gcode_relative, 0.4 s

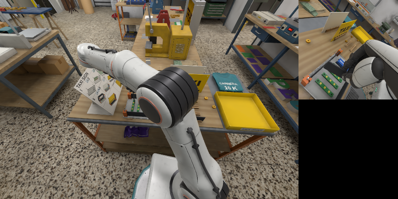R 476 371 205, 2 -7 -100, 37 -93 7, 0, tips 21 56 176, 34 75 178, 9 76 177, -14 60 80, -31 59 72. Base. Head 11 51. Camera 16 174 708, 62 12 -78, 20 -98 0

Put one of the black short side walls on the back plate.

G91 G1 X-4.2 Y46.9 Z-32.0 A-0.1 B-0.5 C-10.5 S0.3
